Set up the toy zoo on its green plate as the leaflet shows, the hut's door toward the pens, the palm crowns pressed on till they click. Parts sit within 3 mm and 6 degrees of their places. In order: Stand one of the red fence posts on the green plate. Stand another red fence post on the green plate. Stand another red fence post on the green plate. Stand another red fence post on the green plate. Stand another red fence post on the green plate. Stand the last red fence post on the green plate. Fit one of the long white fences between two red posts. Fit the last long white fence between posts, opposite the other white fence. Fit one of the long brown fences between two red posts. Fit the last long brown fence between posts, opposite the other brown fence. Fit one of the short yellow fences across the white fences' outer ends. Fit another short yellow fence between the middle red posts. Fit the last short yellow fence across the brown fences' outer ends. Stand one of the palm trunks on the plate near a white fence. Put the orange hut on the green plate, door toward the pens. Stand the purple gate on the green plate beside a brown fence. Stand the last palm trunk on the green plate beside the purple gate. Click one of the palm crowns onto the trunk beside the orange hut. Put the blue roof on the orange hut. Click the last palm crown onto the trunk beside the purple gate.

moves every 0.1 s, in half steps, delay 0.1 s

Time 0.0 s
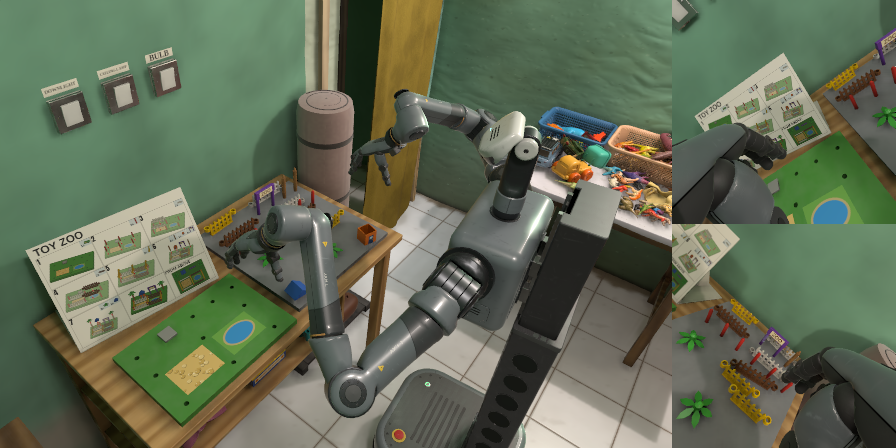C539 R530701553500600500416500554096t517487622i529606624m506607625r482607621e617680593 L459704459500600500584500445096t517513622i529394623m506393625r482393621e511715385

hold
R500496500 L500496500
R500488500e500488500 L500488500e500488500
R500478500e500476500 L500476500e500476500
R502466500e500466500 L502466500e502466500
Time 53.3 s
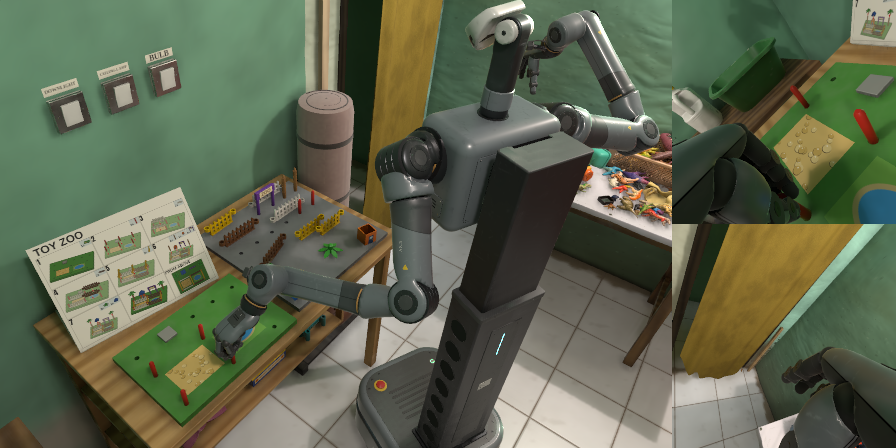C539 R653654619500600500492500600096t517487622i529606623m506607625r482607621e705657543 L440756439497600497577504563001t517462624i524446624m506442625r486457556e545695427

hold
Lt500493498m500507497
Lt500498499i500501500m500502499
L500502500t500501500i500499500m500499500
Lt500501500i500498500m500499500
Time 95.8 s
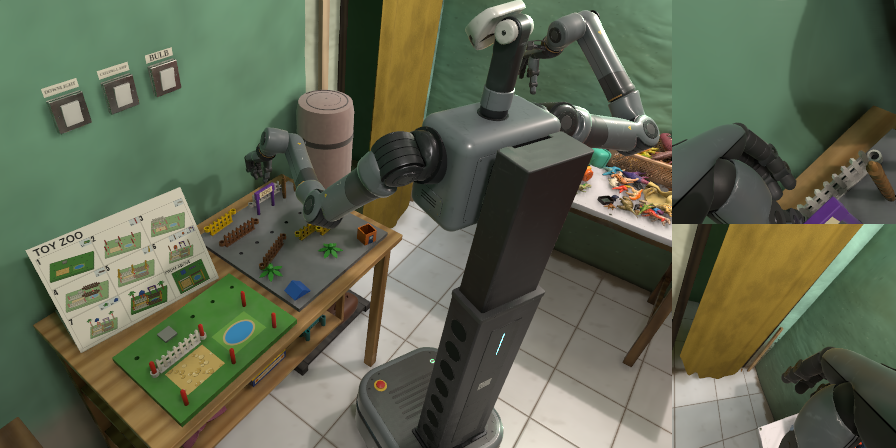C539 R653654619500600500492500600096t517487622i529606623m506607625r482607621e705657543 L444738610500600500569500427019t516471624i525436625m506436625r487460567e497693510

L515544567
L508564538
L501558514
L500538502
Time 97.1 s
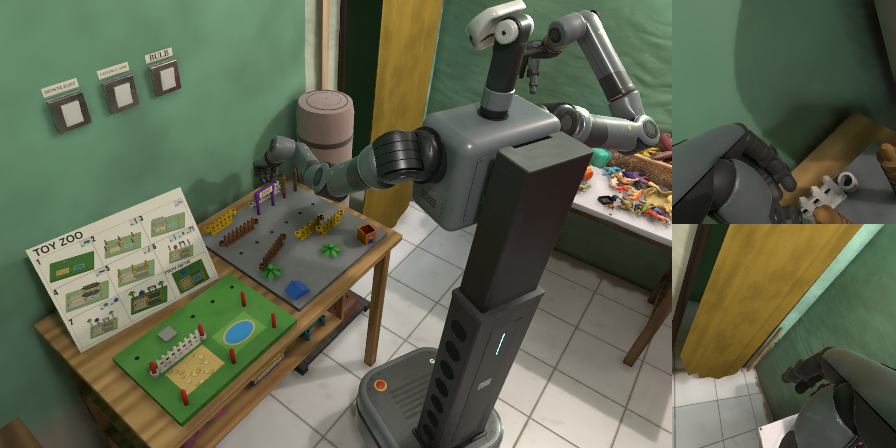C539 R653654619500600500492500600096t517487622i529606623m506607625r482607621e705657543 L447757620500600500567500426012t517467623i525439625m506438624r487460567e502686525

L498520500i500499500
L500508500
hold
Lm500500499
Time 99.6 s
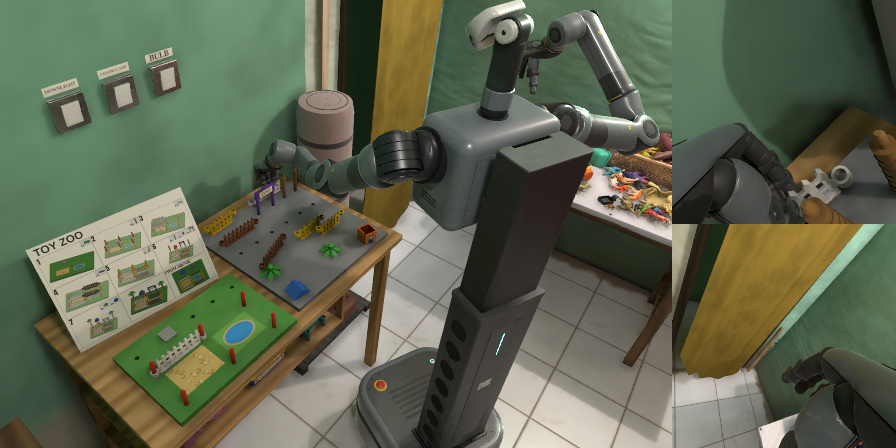C539 R653654619500600500492500600096t517487622i529606623m506607625r482607621e705657543 L447755620500600500568500426000t517462623i524446625m506447624r487459557e501687523

L498404494
L499404482500500500500
L496426450
L496456418e482536419
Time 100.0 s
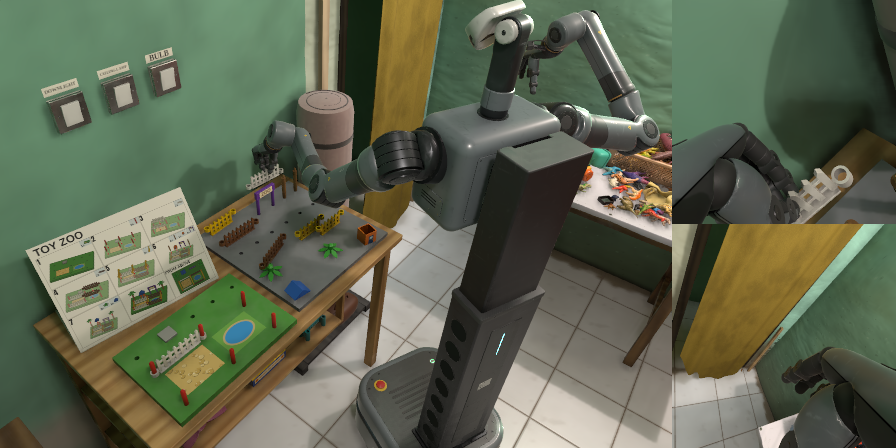C539 R653654619500600500492500600096t517487622i529606623m506607625r482607621e705657543 L446735618499600501568502426000t517462623i524446625m506447624r487458557e498691514

L492482398
L493496394498498498500
L493502392
L493502392
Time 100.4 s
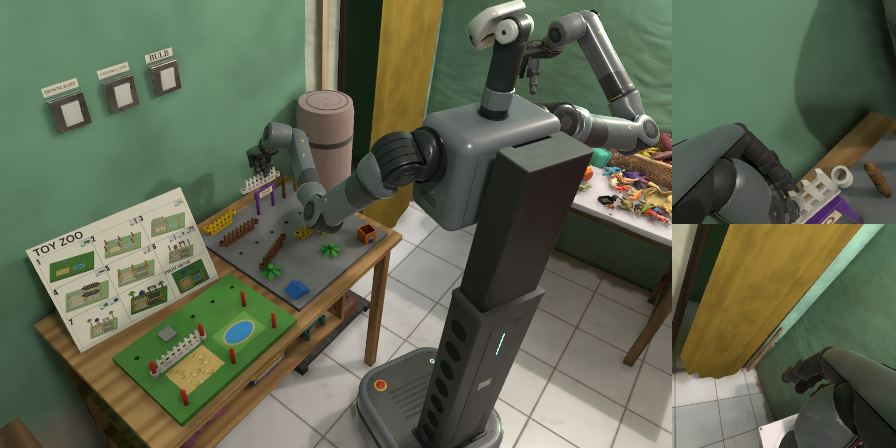C539 R653654619500600500492500600096t517487622i529606623m506607625r482607621e705657543 L444731593500600501569501427000t517462623i524446625m506447624r487458557e497699493

L493502392
L493502392
L493502392
L491502391498498498500
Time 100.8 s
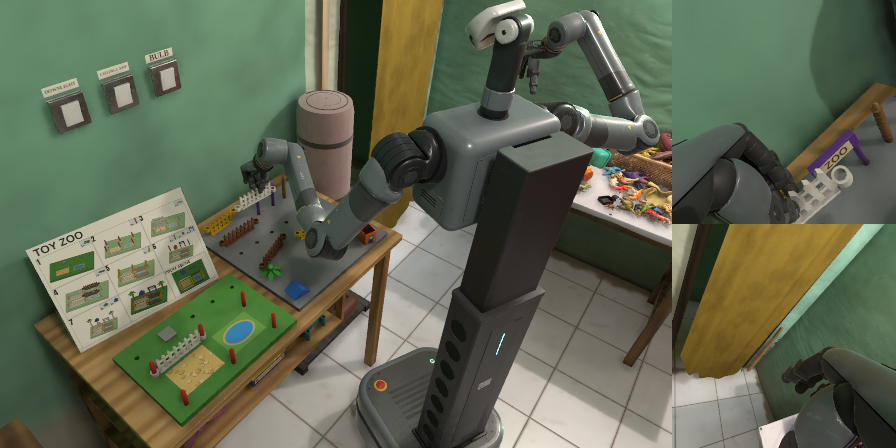C539 R653654619500600500492500600096t517487622i529606623m506607625r482607621e705657543 L443731572499600501569501427000t517462623i524446625m506447624r487458557e499703473

L493502392
L493500392
L493500394
L493500394
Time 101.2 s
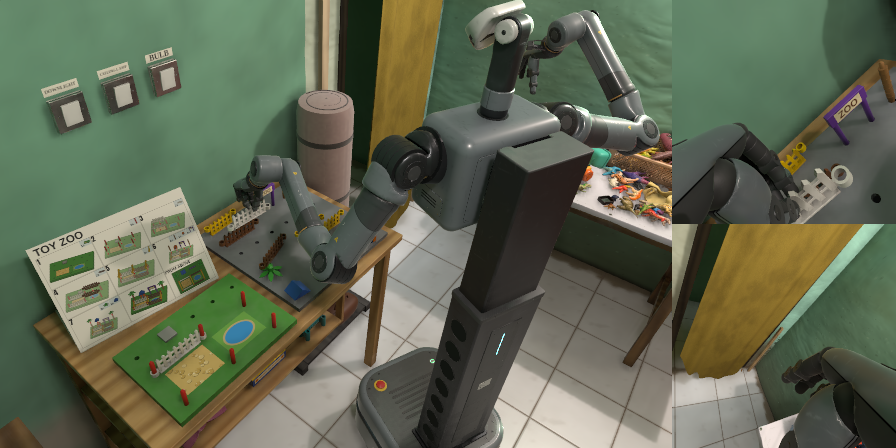C539 R653654619500600500492500600096t517487622i529606623m506607625r482607621e705657543 L440731546500600500569500428000t517462623i524446625m506447624r487458557e505702455

L491500391498498500500
L493500392
L493502394
L493500394500498498500
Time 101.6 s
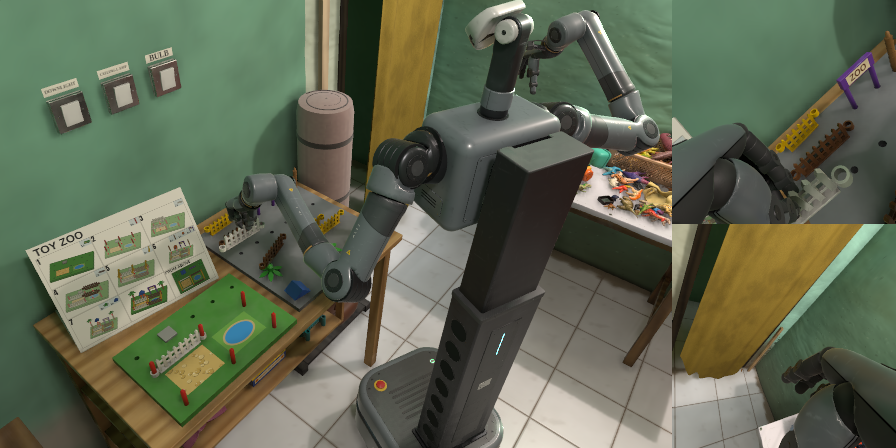C539 R653654619500600500492500600096t517487622i529606623m506607625r482607621e705657543 L438731522500600500570500429000t517462623i524446625m506447624r487458557e513698438

L493500394
L493500394
L493500394
L493500392
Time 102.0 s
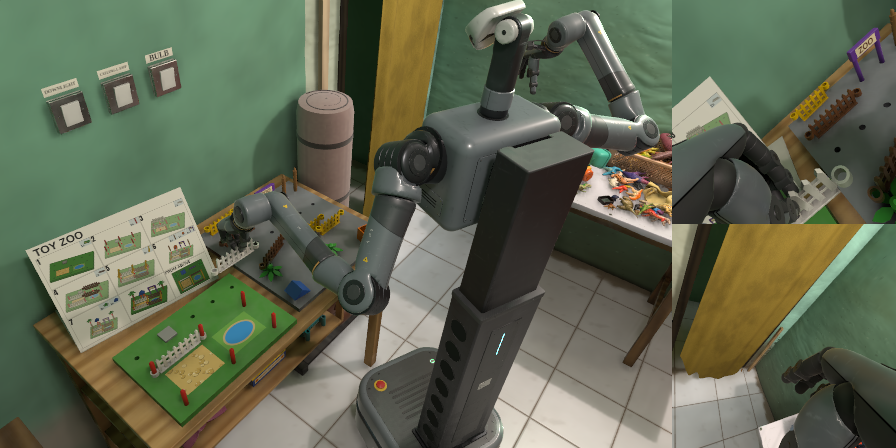C539 R653654619500600500492500600096t517487622i529606623m506607625r482607621e705657543 L437731501500600500571500429000t517462623i524446625m506447624r487458557e522691426

L493500392498498498500
L493500394
L493500394500498500500
L493500394500498500500
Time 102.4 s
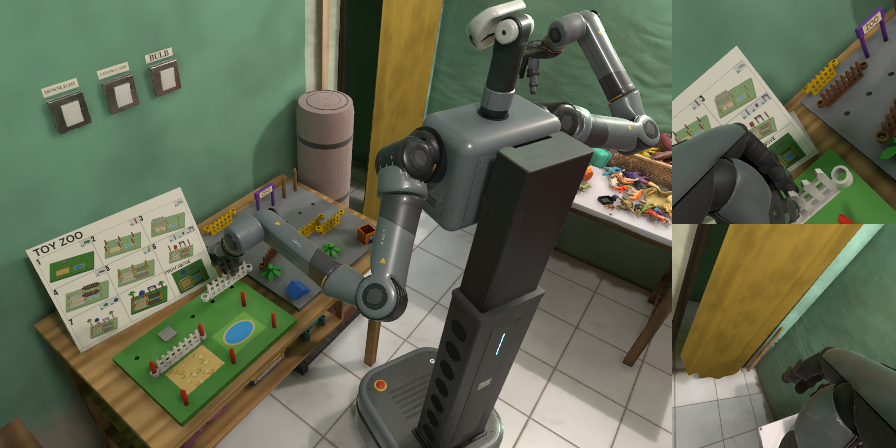C539 R653654619500600500492500600096t517487622i529606623m506607625r482607621e705657543 L435731478501600499571499430000t517462623i524446625m506447624r487458557e530684417

L493500394
L491500393
L491498393498498500500e516490491
L493500394e514504501
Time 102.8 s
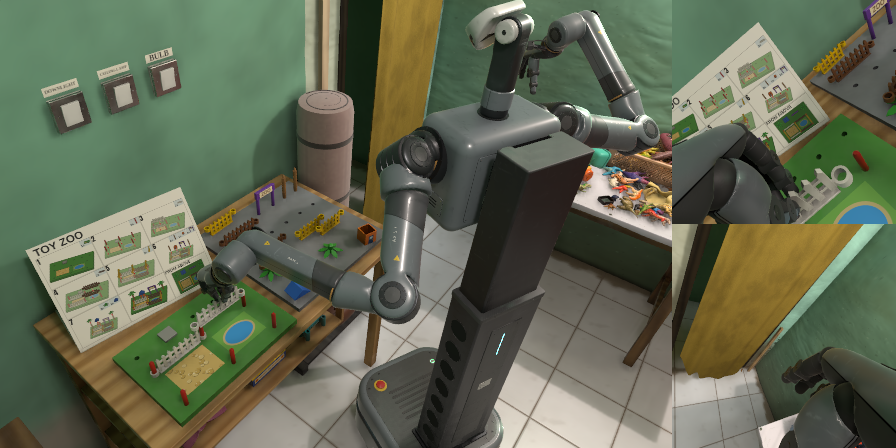C539 R653654619500600500492500600096t517487622i529606623m506607625r482607621e705657543 L433731454501600499572499430000t517462623i524446625m506447624r487458557e534679413

L493504394e506500500
L492508398500498498500
L494532420
L496554444
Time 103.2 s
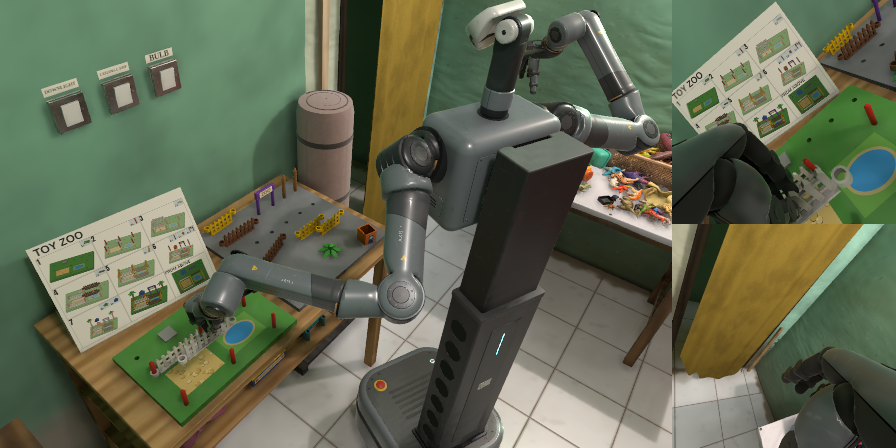C539 R653654619500600500492500600096t517487622i529606623m506607625r482607621e705657543 L431733432501600499573498432000t517462623i524446625m506447624r487458557e534679413

L497552472
L498536492
L500518500
hold
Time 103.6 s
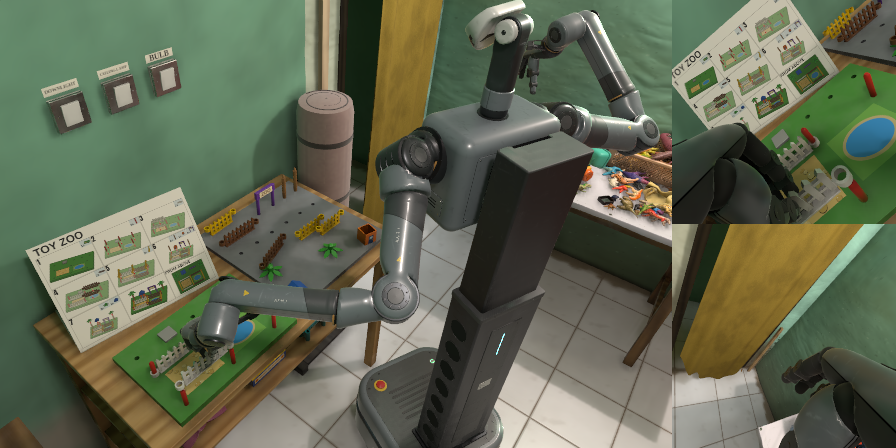C539 R653654619500600500492500600096t517487622i529606623m506607625r482607621e705657543 L430743426501600499573498431000t517462623i524446625m506447624r487458557e532681415

hold
hold
L502510502
L504520504502502500500
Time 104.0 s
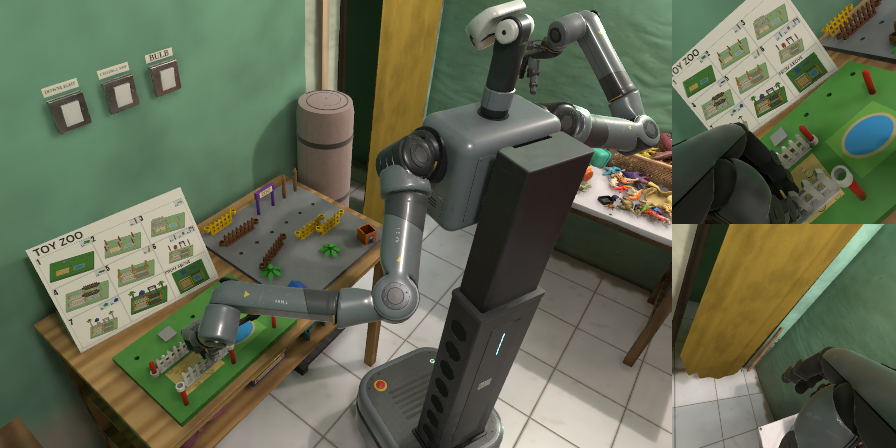C539 R653654619500600500492500600096t517487622i529606623m506607625r482607621e705657543 L431743426501600499573498432000t517462623i524446625m506447624r487458557e532681415

L504524502
L502524500
L500528500
L500532500
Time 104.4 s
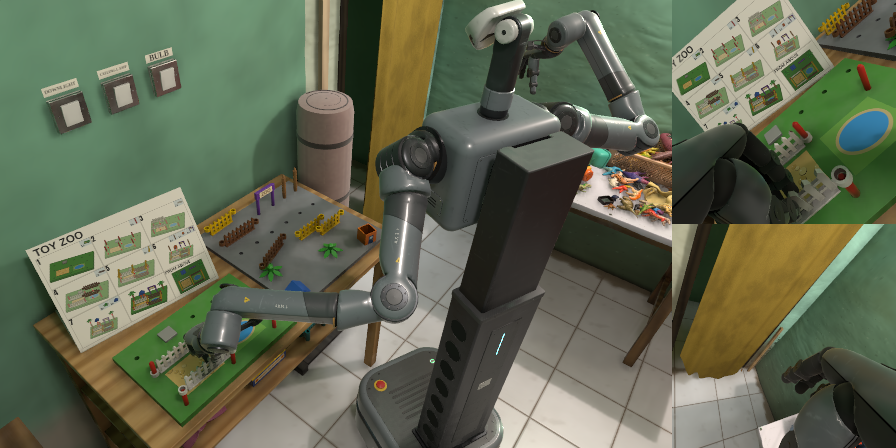C539 R653654619500600500492500600096t517487622i529606623m506607625r482607621e705657543 L431748427501600500572499431000t517462623i524446625m506447624r487458557e532683416

L500534500
L498534500
L498530500
L500526500500498500500
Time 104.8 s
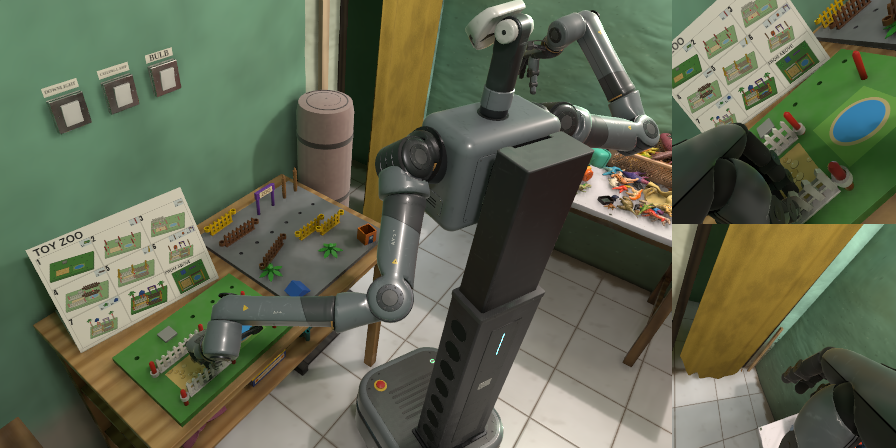C539 R653654619500600500492500600096t517487622i529606623m506607625r482607621e705657543 L431756427501600500572499431000t517462623i524446625m506447624r487458557e530686419

L502516502i499515493m500510495r500499500
hold
hold
hold
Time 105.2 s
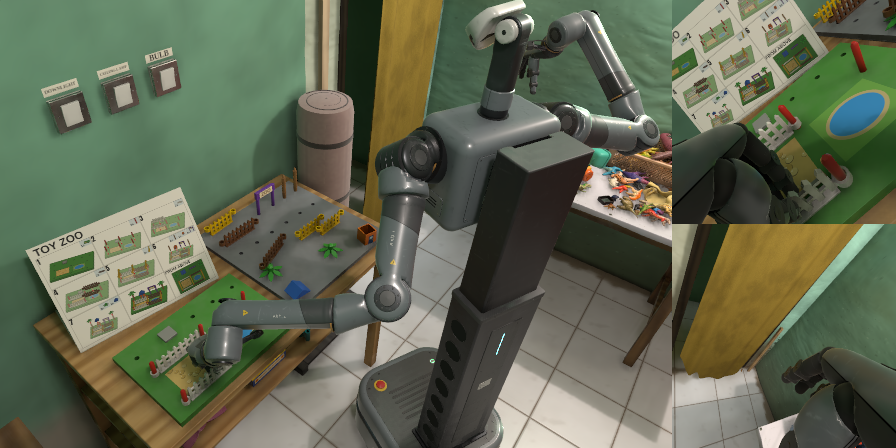C539 R653654619500600500492500600096t517487622i529606623m506607625r482607621e705657543 L431758427501600500573499432000t517462623i524446624m506447624r486457557e530686419

hold
Lt503483494i499511496m500508497
Lt501494498i500504499m500503499
Lt500501500i500499500m500499500
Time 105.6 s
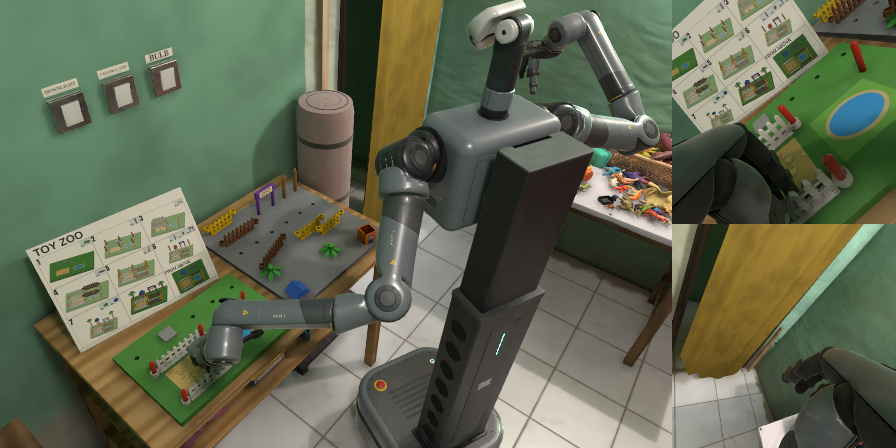C539 R653654619500600500492500600096t517487622i529606623m506607625r482607621e705657543 L431758427501600500573499432000t517463623i524446625m506447625r486457557e530686419

Lt500501500
Lt500501500i500498500m500498500
Lt500502500i500498500m500498500
Lt500506500i501492500m500492500r500501501
Lt500508500i501492500m500491500r500501505
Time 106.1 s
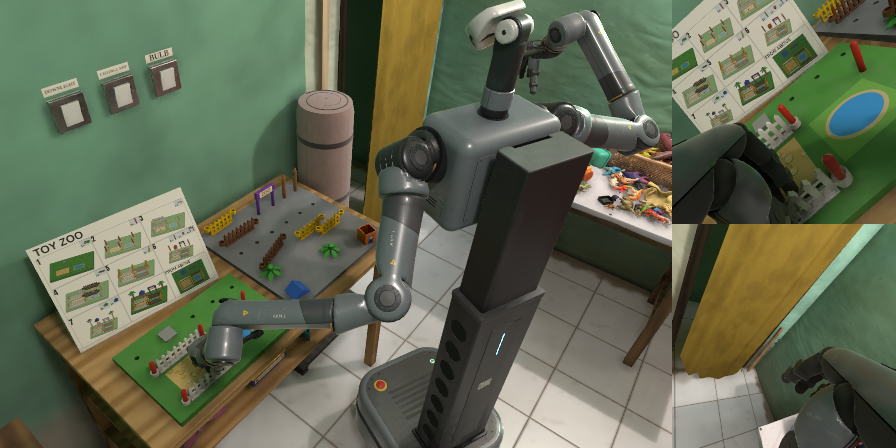C539 R653654619500600500492500600096t517487622i529606623m506607625r482607621e705657543 L431759427501600500573499432005t517465623i524443625m506444624r486457557e530686419

Lt500505500r500503507
Lr500502507
L498498500r500501505
L498488500
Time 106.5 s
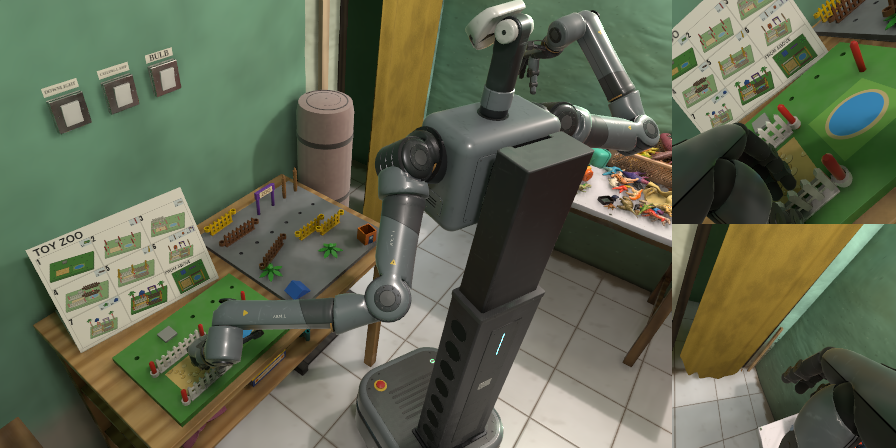C539 R653654619500600500492500600096t517487622i529606623m506607625r482607621e705657543 L431758427501600500573499432019t517471623i525436625m506436625r487460565e530686419

L500472502t500500501
L504450510r500500501
L507438526500498500500
L514452557500496500500
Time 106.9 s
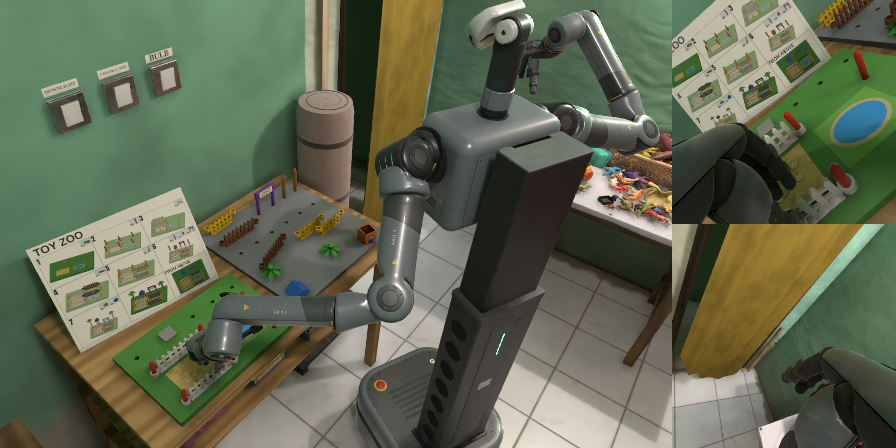C539 R653654619500600500492500600096t517487622i529606623m506607625r482607621e705657543 L431751429501600500573499432019t517472624i525435625m506436625r487460566e533684417

L518476587500494500500
L522494601500494500500
L522500603500492500500
L522502603502492500500
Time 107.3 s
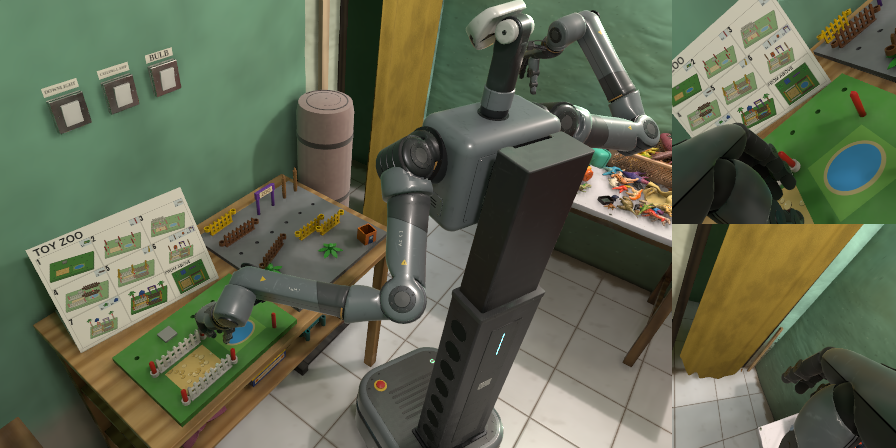C539 R653654619500600500492500600096t517487622i529606623m506607625r482607621e705657543 L436746450501600499577499436019t517471624i525435625m506436625r487460567e539687419

L524500603502494500500
L524500603500494500500
L522502603500492500500
L522502603500492500500
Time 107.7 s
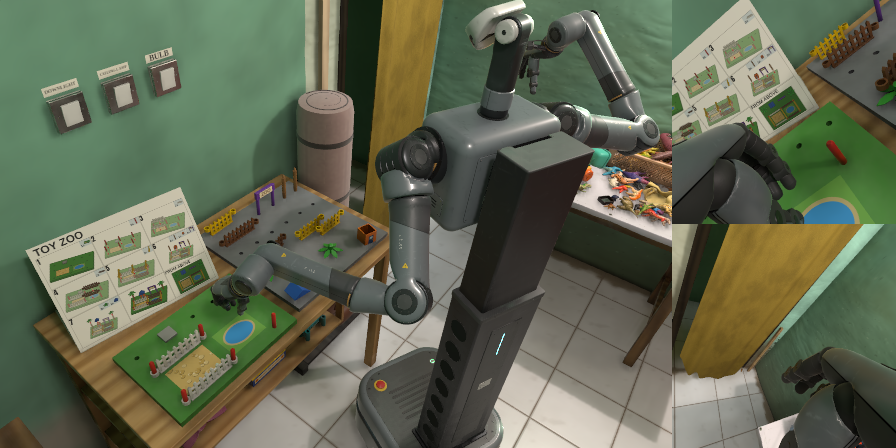C539 R653654619500600500492500600096t517487622i529606623m506607625r482607621e705657543 L441746470501600500580499440019t517471624i525435625m506436625r487460567e542694426

L522500603500494500500e502532540
L522500603500494502500e495526532
L524500601500492502500e487520525
L524500601500492500500e481520527
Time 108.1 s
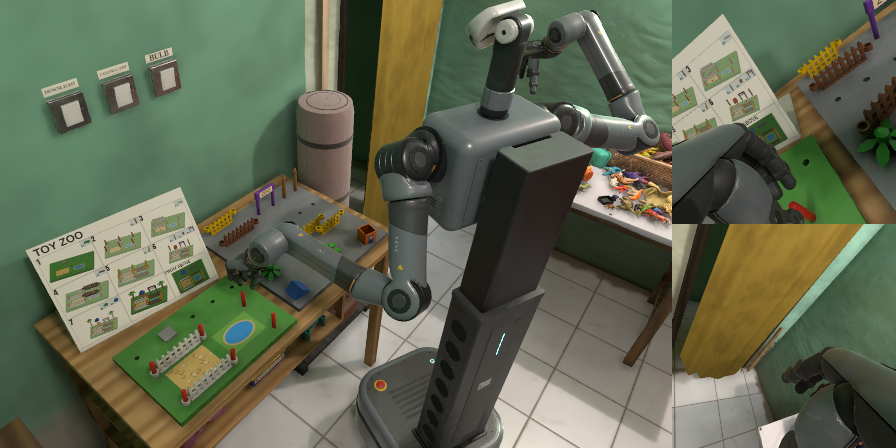C539 R653654619500600500492500600096t517487622i529606623m506607625r482607621e705657543 L446746492500600500583500444019t517471624i525435625m506436625r487460567e541700434

L522500601500494500500e480524539
L522502601500494500500e474522537
L522502603500492500500e474524545
L522500601500492500500e478526555
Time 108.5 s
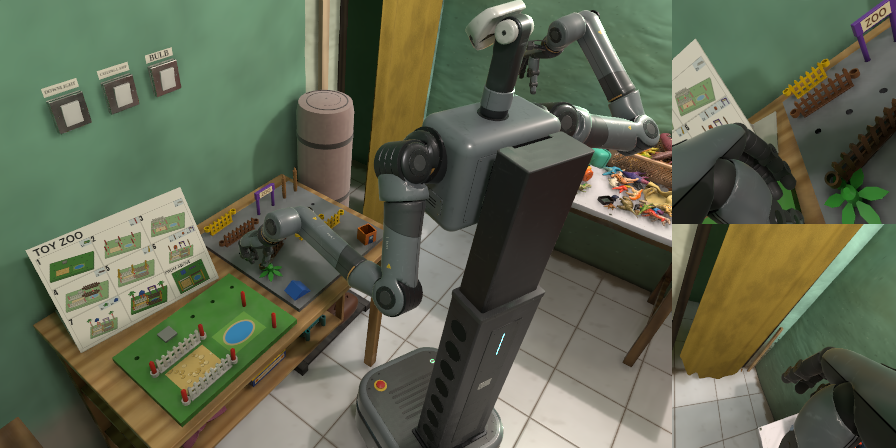C539 R653654619500600500492500600096t517487622i529606623m506607625r482607621e705657543 L452746517500600500587500450019t517471624i525435625m506436625r487460567e536705443

L522500601500494502500e468520549
L520508591500494502500e470516545
L517518575500494500500e484516547
L510524544
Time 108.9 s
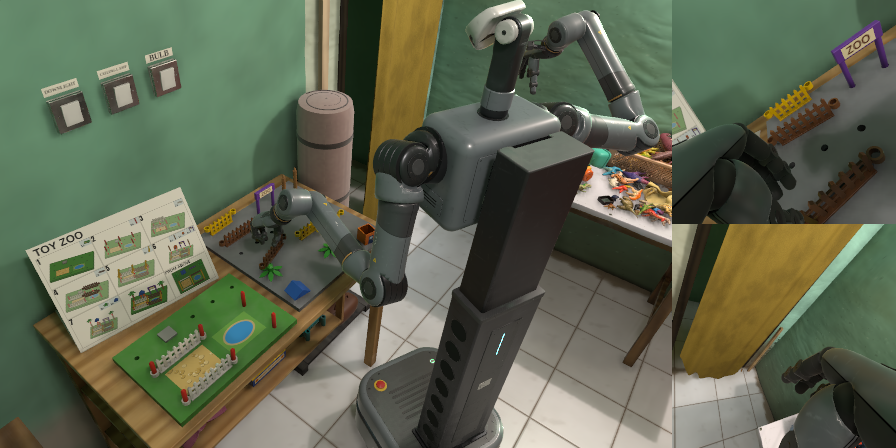C539 R653654619500600500492500600096t517487622i529606623m506607625r482607621e705657543 L456747535500600500589500454019t517471624i525435625m506436625r487460567e531710454

L503526518
L502516502
hold
hold
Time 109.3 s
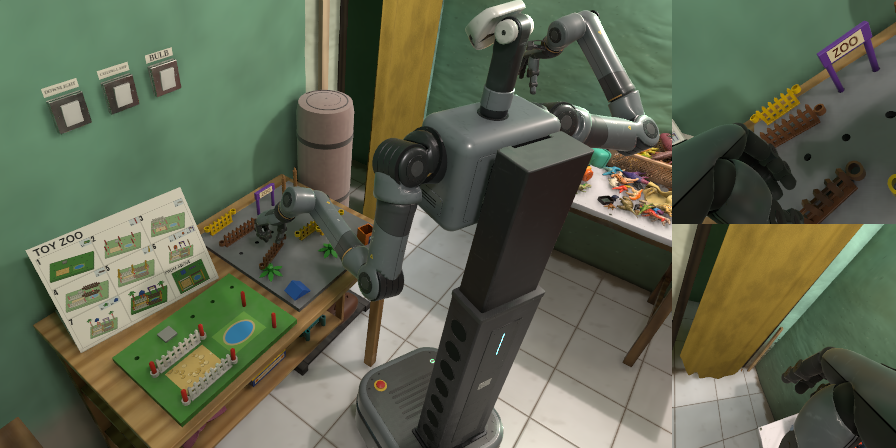C539 R653654619500600500492500600096t517487622i529606623m506607625r482607621e705657543 L457751539500600500589500455019t517471624i525435625m506436625r487460567e531710456

hold
L498508500502500502500t500497500i500502500m500502500
L498516500t500495498i500503499
L498526500t500498500i500502500e492496492
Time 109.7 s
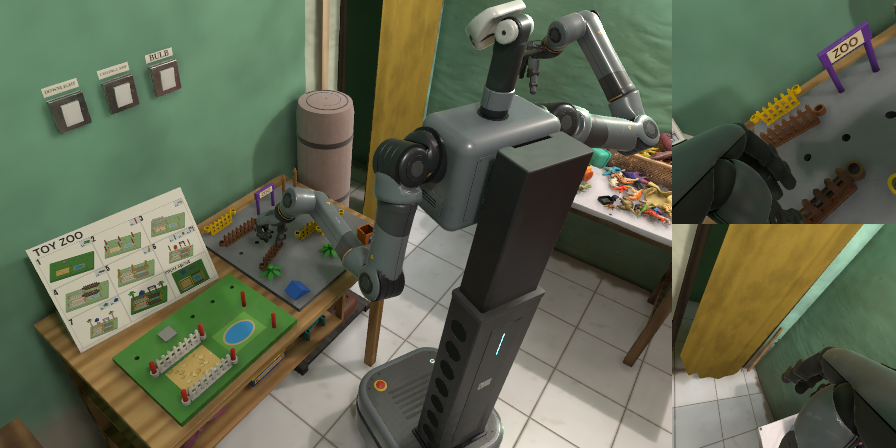C539 R653654619500600500492500600096t517487622i529606623m506607625r482607621e705657543 L457752539499600501589501455017t517470624i525436625m506437625r487460567e532710456

L498532500e490496492
L498530498e498498496
L500520498e502500500
Le502500500
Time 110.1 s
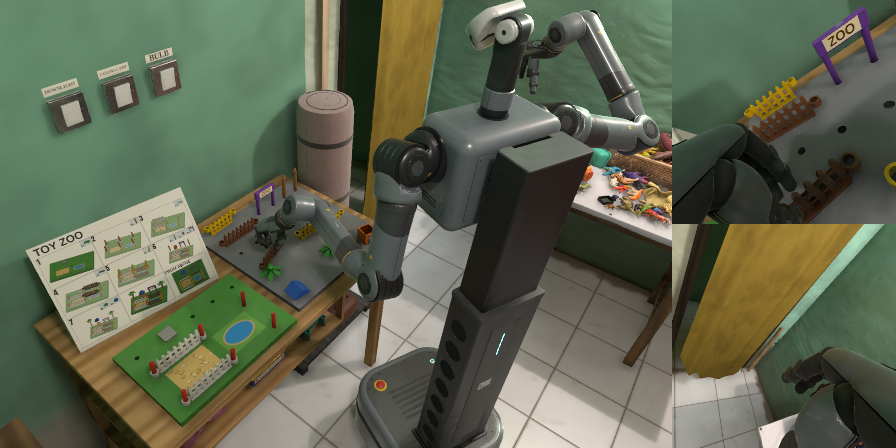C539 R653654619500600500492500600096t517487622i529606623m506607625r482607621e705657543 L456758539499600501589501455015t517469624i525438625m506438624r487460567e531710455

L502502500
hold
hold
Lt500496500i500504500m500503500
Lt500494500i499506500m500505500
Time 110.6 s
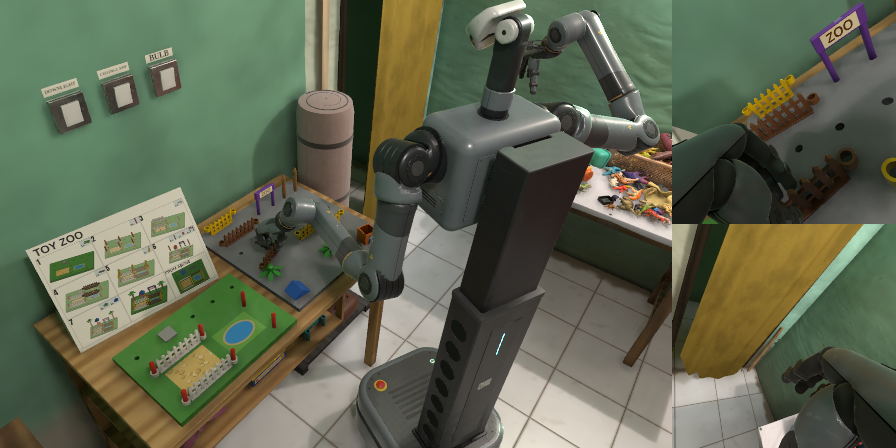C539 R653654619500600500492500600096t517487622i529606623m506607625r482607621e705657543 L457759539499600501589501455014t517469624i525438625m506438624r487460567e531710455

Lt500494500i499506500m500505500
Lt500494500i499507500m500505500
Lt500494500i499506500m500505500
Lt500499499i500502499m500505500
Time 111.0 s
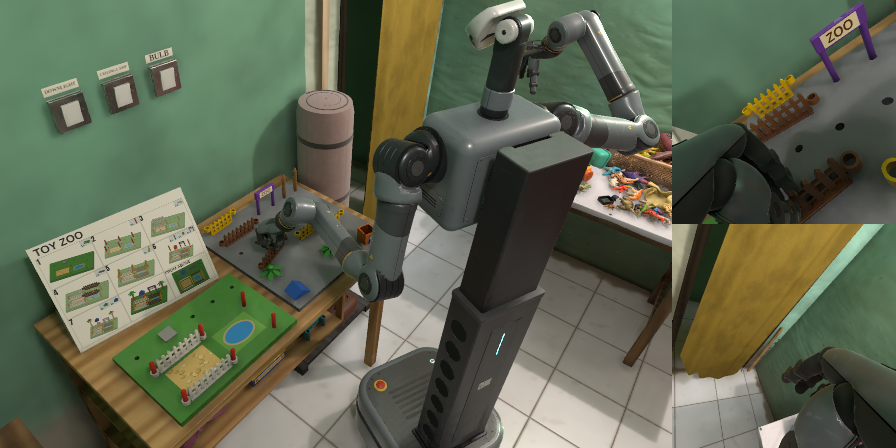C539 R653654619500600500492500600096t517487622i529606623m506607625r482607621e705657543 L457759539499600501589501455003t516463624i524444626m506444625r487460567e531710455

Lt501493498i500506498m500502499
Lt502482493i499510496m500505496r500500498
Lt504473489i499514494m500509494r500500497
Lt504472488i499515494m500511494
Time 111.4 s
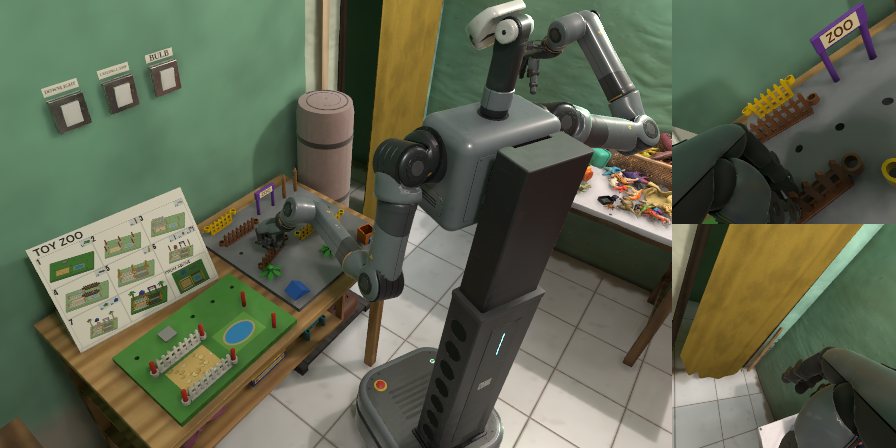C539 R653654619500600500492500600096t517487622i529606623m506607625r482607621e705657543 L457759539499600501589501455000t516462624i524446625m506445624r487460566e531710455

Li499515493r500500497
Lr500500497
Li499516493r500500497
Lr500500497
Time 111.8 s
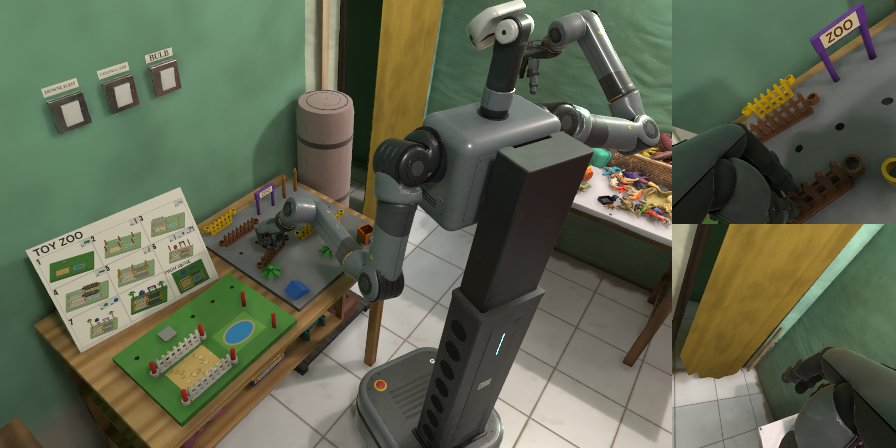C539 R653654619500600500492500600096t517487622i529606623m506607625r482607621e705657543 L457759539499600501589501455000t516461624i524446625m506445624r487460562e531710455

hold
L498500502r500499497
L496500508
L493496514
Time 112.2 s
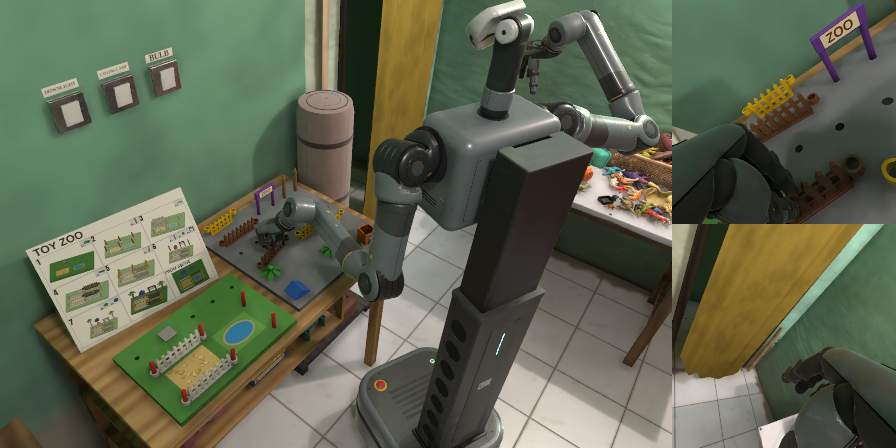C539 R653654619500600500492500600096t517487622i529606623m506607625r482607621e705657543 L456759540499600501589501455000t516461624i524446625m506445624r487459558e530710455

L495474512r500499499
L496448506
L494422490
L489414472500502500500
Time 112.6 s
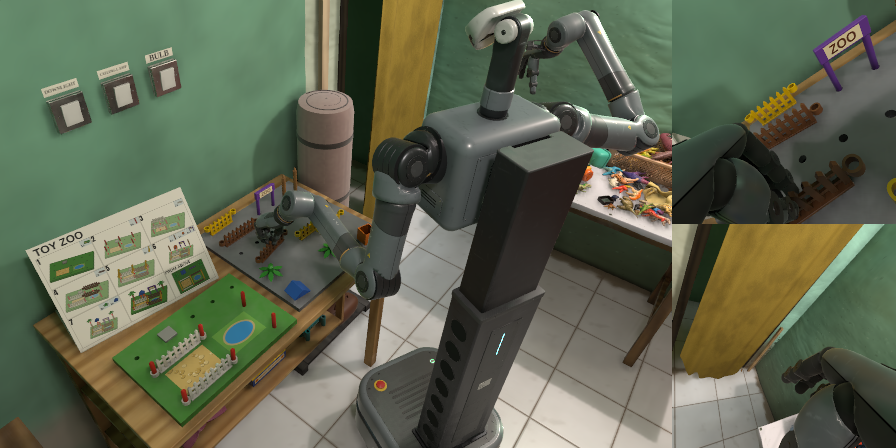C539 R653654619500600500492500600096t517487622i529606623m506607625r482607621e705657543 L455751541499600501589501455000t516461624i524446625m506445624r487458557e529710456

L479438439500504498500
L468472413500506498500
L462492400498508498500
L460498396498508498500e497464426
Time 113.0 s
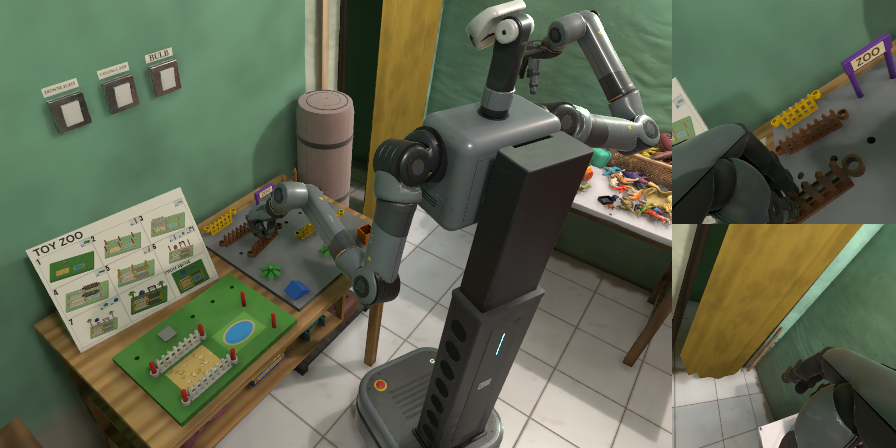C539 R653654619500600500492500600096t517487622i529606623m506607625r482607621e705657543 L450740527500600501587501451000t516461624i524446625m506445624r487458557e528705444

L460498396500508500500
L462498398500508500500
L462500398498508498500
L460500396498508498500
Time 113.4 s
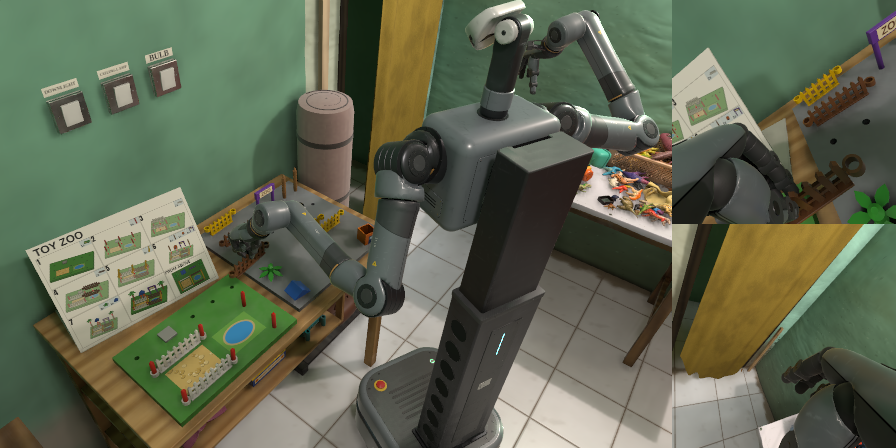C539 R653654619500600500492500600096t517487622i529606623m506607625r482607621e705657543 L441740504500600500584500446000t516461624i524446625m506445624r487458557e527696430

L460500396500508500500t506474489r500499499
L462500398500508500500
L464500404498506500500
L468500417498506500500
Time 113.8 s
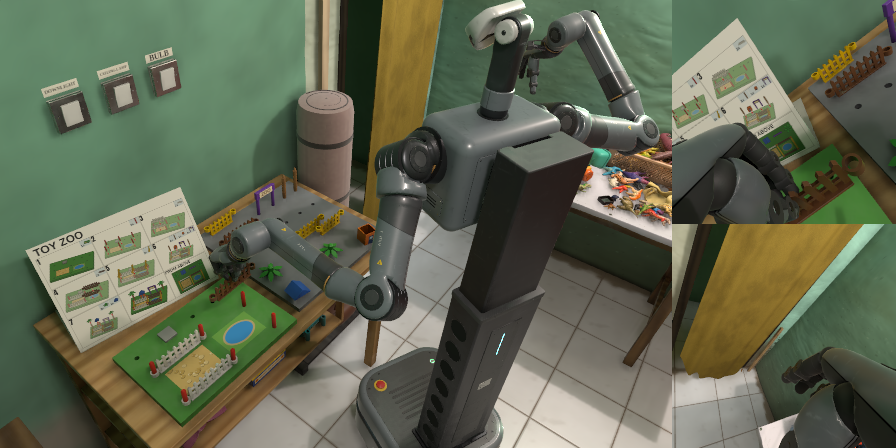C539 R653654619500600500492500600096t517487622i529606623m506607625r482607621e705657543 L432740479501600499580499440000t516461624i524445625m506445624r486457556e526687420

L478510443
L491518472
L496514492
hold
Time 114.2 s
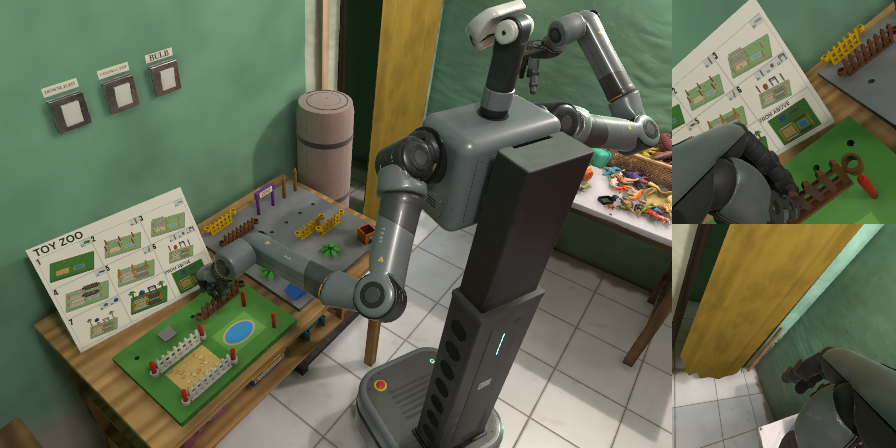C539 R653654619500600500492500600096t517487622i529606623m506607625r482607621e705657543 L429743471501600499579498439000t516461624i524445625m506445624r486457556e526684418

hold
hold
hold
hold
L500506500500504498500
